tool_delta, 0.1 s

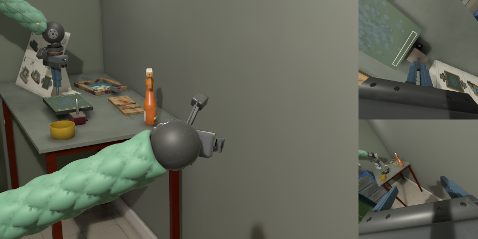R 24 396 1085, 16 27 95, 97 13 -20, 110. L -498 556 2156, 0 100 -1, -76 0 66, 9. Base. Camera 639, 0 31 95, 100 1 0

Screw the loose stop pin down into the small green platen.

R500500500500500500500 L500501500500500483491 B500500500
